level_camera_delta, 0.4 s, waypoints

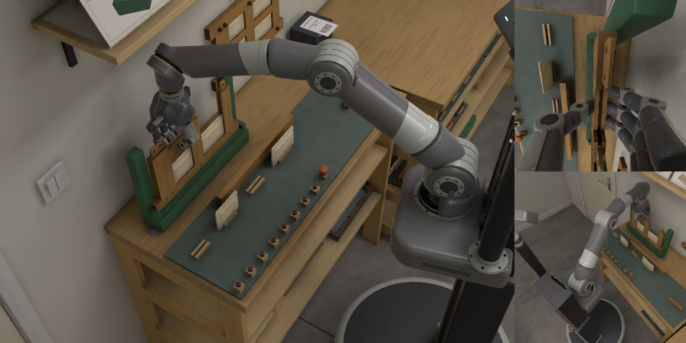R -279 1277 1257, -8 100 6, -83 -10 55, 14, tips 0 -20 176, 30 18 178, 0 18 178, -30 17 178. Base. Camera 1505, -4 75 66, 100 5 0

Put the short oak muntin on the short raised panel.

R500540500500500500486t500523489i500488496m500487495r500487495 B500500500
